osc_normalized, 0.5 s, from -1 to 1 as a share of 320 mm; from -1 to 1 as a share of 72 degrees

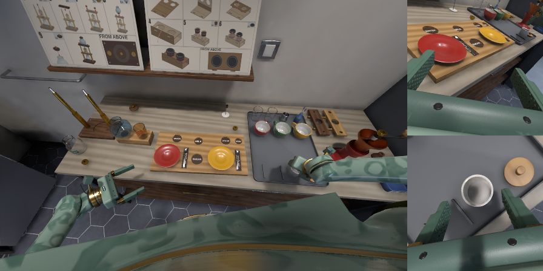R 278 -469 95, 35 -33 -88, -68 -73 0, 73. L 344 216 119, 41 -89 -19, -89 -43 12, 110. Base. Camera 89 -13 723, 56 -10 -82, -17 -98 0

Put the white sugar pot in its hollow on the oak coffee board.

[0.010, -0.016, -0.041, 0.000, 0.000, 0.000, -0.33, 0.000, 0.000, 0.000, 0.000, 0.000, 0.000, -1.00, 0.000, 0.000, 0.000]
